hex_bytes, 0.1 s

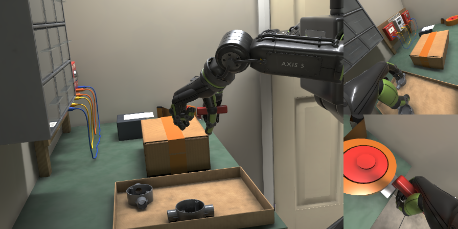R 125 473 1667, -5 94 -33, -23 32 92, 0, tips 16 41 122, 22 49 120, 4 59 123, -12 64 122, -28 66 110. L 35 253 876, -1 98 22, 82 14 -56, 48, tips 15 -15 124, 23 -78 125, 6 -78 125, -10 -40 66, -22 -39 60. Base. Camera 450, -2 24 97, 100 8 0

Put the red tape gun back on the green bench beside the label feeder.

800800800800800800FFF7F179B82A7F67AD7E68027DD7F58097CA7FF8207807F28008008008008008007DE800800800800800800800800800800800800800800800800800800
